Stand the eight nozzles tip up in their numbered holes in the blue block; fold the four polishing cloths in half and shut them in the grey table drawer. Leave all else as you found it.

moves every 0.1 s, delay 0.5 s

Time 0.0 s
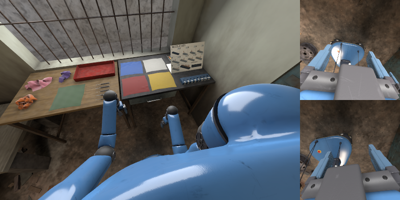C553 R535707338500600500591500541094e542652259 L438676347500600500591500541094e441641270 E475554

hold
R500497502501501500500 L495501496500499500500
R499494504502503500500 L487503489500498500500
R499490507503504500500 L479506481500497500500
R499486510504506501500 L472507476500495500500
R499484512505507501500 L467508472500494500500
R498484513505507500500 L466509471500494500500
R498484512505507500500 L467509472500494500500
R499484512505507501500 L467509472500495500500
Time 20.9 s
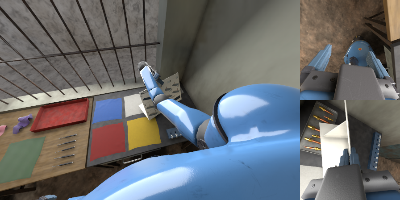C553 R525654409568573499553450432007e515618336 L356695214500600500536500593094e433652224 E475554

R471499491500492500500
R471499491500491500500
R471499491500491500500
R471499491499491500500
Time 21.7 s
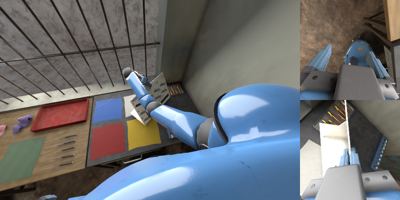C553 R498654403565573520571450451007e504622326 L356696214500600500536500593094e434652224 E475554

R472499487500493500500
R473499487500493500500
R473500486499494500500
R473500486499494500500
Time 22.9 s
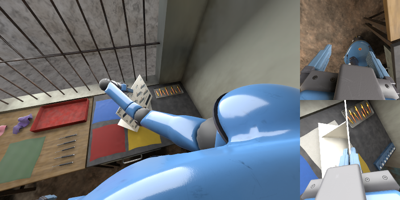C553 R460655388556573540583449477007e489621314 L356696214500600500536500593094e434652224 E475554

R474500486500494500500
R477505488499495500500
R483512491499497499500
R490513495
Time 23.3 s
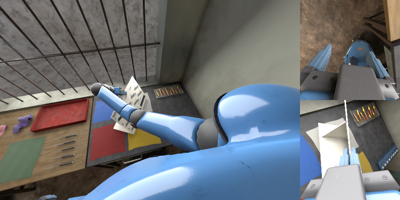C553 R447655382551573545585450485007e483619310 L356696214500600500536500593094e434652224 E475554

R497511498
R500505500
hold
R500499499
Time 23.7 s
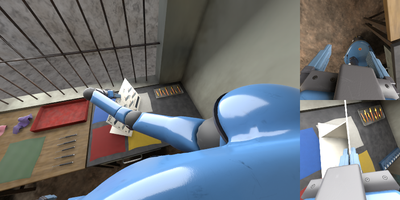C553 R437657377547573549586450492007e478615307 L356696214500600500536500593094e434652224 E475554

hold
R500499499
R500500500
R501502500501499500500
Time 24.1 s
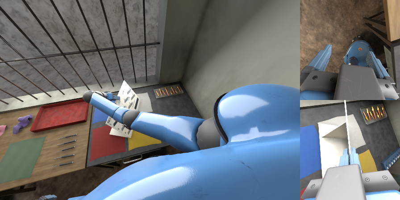C553 R435661376547573549586449493007e476613307 L356696214500600500536500593094e434652224 E475554

R501503500
R501504499
R500504500
R500504500
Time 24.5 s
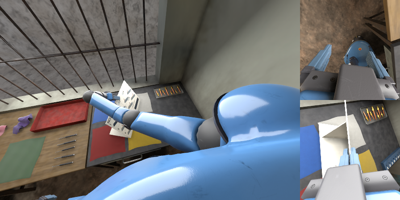C553 R435661376547573549586449493007e476613307 L356696214500600500536500593094e434652224 E475554

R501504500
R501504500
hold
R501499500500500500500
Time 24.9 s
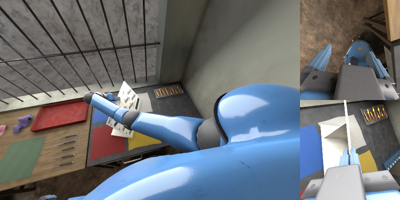C553 R435663376547573550586449493007e476614307 L356696214500600500536500593094e433652224 E475554

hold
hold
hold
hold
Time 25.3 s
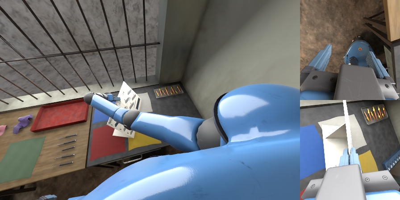C553 R435664376547573550586449493007e476613307 L356696214500600500536500593094e434652224 E475554

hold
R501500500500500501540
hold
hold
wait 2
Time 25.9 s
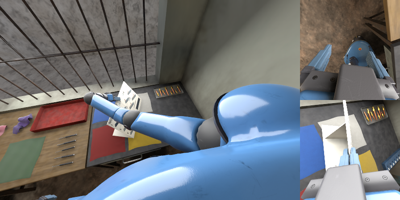C553 R435664376547573550586449493007e476613307 L356696214500600500536500593094e434652224 E475554

hold
hold
hold
hold
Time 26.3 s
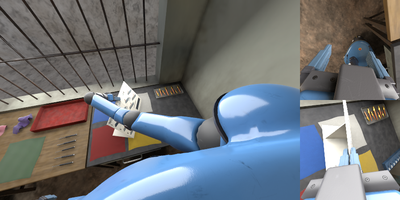C553 R435664376546573550586450493013e477614307 L356696214500600500536500593094e434652224 E475554

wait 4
R500500501
hold
hold
hold
R496491495
R492481490
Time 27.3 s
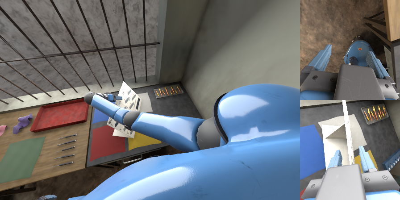C553 R435664376546573550586450493047e477614307 L356696214500600500536500593094e433652224 E475554

R488472486
R487467484500501499491
R492470488500502501500
R501478497500505504500
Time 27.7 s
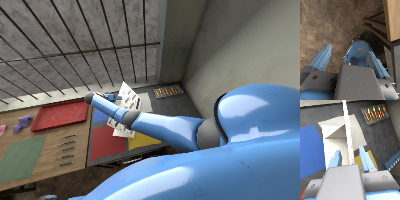C553 R435664376546573550586450493047e476614307 L356696214500600500536500593094e434652224 E475554

R514489508500508507500
R525497516500510509500
R529500519500511510500
R528500519500512511500
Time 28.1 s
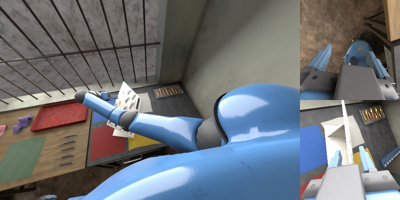C553 R429651370547573550586450492046e473611304 L356696214500600500536500593094e434652224 E475554

R527500518500511511500
R527499517500511510500
R527499518500511510500
R527500519501511510500
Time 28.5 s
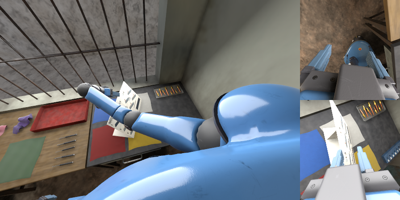C553 R437647374544578544590460481038e477615307 L356696214500600500536500593094e434652224 E475554

R527499519501512510500
R527499518500512511500
R527499519500511511500
R527499519500511510500
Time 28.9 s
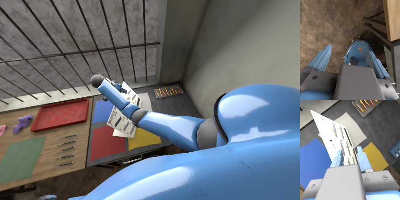C553 R449647382537585537591475465038e486620312 L356696214500600500536500593094e433652224 E475554

R526499518500511510500
R527500518501511510480
R530501518501510508500
R534504517500510506500
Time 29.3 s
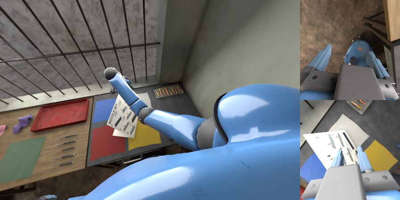C553 R459647389530590533587489451038e494623317 L356696214500600500536500593094e433652224 E475554

R538506516499509503500
R540508515499508501500
R540509515500508501500
R540509515500509501500
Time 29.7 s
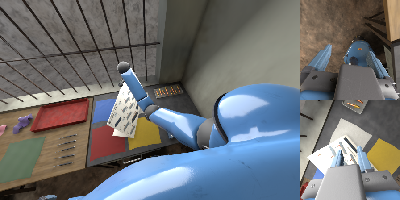C553 R473647399520594529577503436038e502625322 L356696214500600500536500593094e434652224 E475554

R540508515499509500500
R540508515499508500500
R540508515500508501500
R541508515500509501500
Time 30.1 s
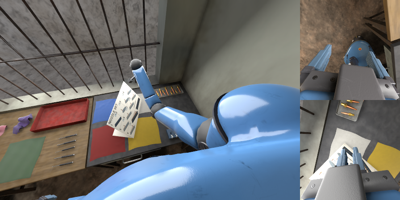C553 R488649405519595525568506427018e511626325 L356696214500600500536500593094e433652224 E475554

R541508515499509501500
R540508515499508501500
R540508515500508500500
R540509515500509500500
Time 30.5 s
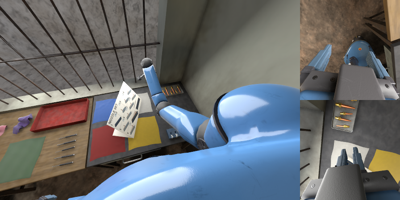C553 R508654412521595521556506418018e519627329 L356696214500600500536500593094e433652224 E475554

R540508515500509501500
R540508515500508501500
R540508515500508501500
R538508514499508501500
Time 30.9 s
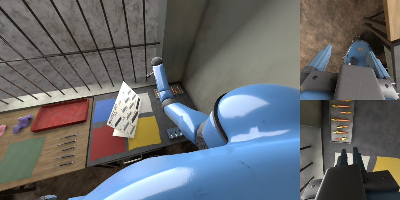C553 R526658419522596517545506411018e527625333 L356695214500600500536500593094e433652224 E475554

R529506511499506500500
R519503507500504500500
R509501503
hold
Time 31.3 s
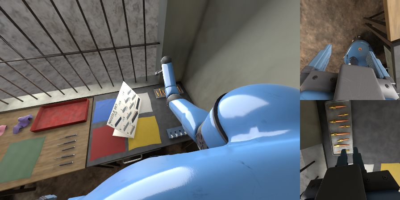C553 R544662425523596514533506406018e535621338 L356696214500600500536500593094e433652224 E475554

hold
hold
hold
R501501500 L500501500
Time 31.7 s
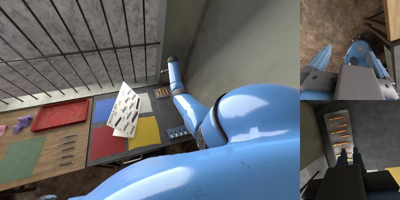C553 R555664429523597511525505403018e541614343 L356695214500600500536500593094e433652224 E475554

R501505500e500506500 L500505500e500505500
R500511500e500512500 L500511500e500512500
R499516499e500518500 L500516500e500517500
R500520500e500520500 L500520500e500519500
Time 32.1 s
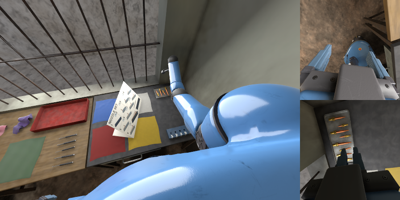C553 R555664430524597511525505403018e541614343 L356696214500600500536500593094e434652224 E475554

R500525500e500521500 L500525500e501520500
R500524500e500521500 L501524500e501520500
R500521500e500521500 L500521500e500520500
R500519500e500520500 L500519500e500520500
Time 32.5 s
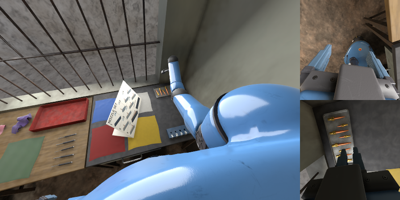C553 R555664430523597511525505403018e541613343 L356696214500600500536500593094e433651224 E475554

R500519500e500520500 L500519499e500520500
R500520500e500520500 L500520499e500520500
R500519500e500520500 L500519500e500520500
R500519500e500520500 L500519500e500520500
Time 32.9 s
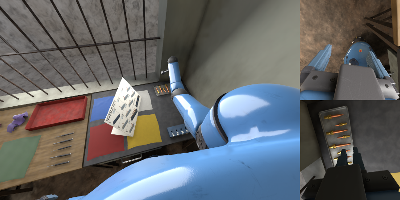C553 R555666429524597511525505403018e541614343 L356697214501600500536500593094e434652224 E475554

R500520500e500521500 L500520500e500520500
R500520500e500521500 L500520500e500520500
R500519500e500521500 L500519500e500520500
R500520500e500521500 L500520500e500520500
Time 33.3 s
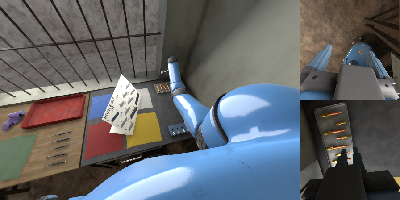C553 R555666430524597511525505403018e541613343 L356697214500600500536500593094e434651224 E475554

R500520500e500521500 L500520500e500520500
R500520499e500521500 L500520500e500520500
R501519499e500521500 L500520500e500520500
R501518500e500520500 L500518500e500520500
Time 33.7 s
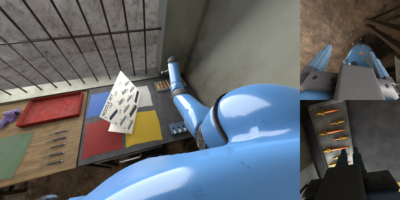C553 R555666430523597511525505403018e541613343 L356697214500600500536500593094e434651224 E475554

R500515500e500520500 L500514500e499520500
R500509500e500514500 L500509499e499515500
hold
R500500500 L500501500
